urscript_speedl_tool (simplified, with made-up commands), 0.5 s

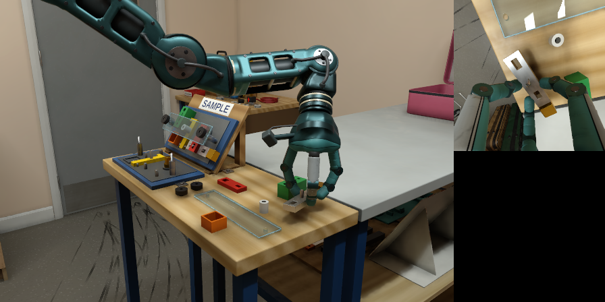R 156 300 693, 0 100 0, 18 0 98, 30, tips 0 -22 151, 24 14 152, -18 10 151. Base. Camera 1192, 0 29 96, 100 1 0

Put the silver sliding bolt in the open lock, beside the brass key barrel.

speedl(in_tool([0.001, 0.001, -0.058, 0.00, 0.00, 0.00]), a=5)
rq_move(228)
set_thumb([0.000, 0.000, 0.000])
set_index([0.000, 0.000, 0.000])
set_middle([0.000, 0.000, 0.000])
set_base([0.000, 0.000, 0.000])
